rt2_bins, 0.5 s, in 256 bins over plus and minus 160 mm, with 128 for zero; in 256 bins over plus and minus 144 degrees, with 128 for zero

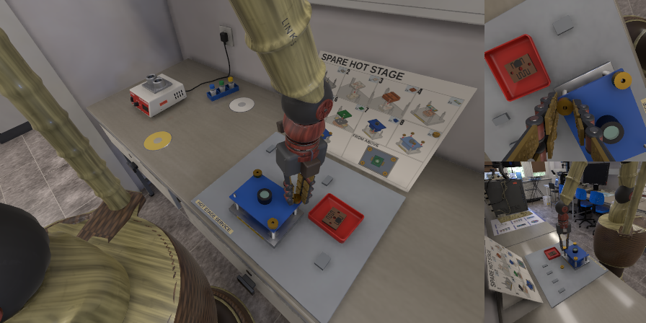R 328 351 111, 0 0 -100, -80 -60 0, 23. Base. Camera 335 0 615, -25 64 -73, 96 25 -10

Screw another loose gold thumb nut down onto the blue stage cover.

0 128 129 129 128 128 77 216 128 128 128
